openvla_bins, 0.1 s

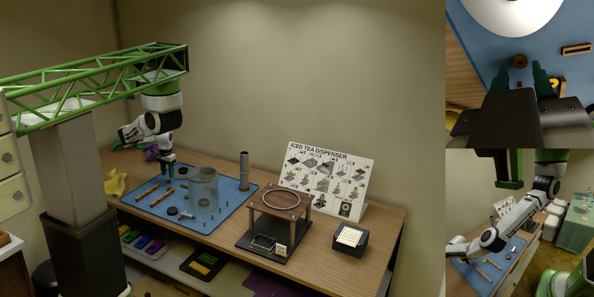R -301 140 2122, 2 91 42, 85 21 -48, 42. Base. Camera 1073, -2 -91 -42

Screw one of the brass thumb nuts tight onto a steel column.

128 132 129 128 127 128 115 128 128 128
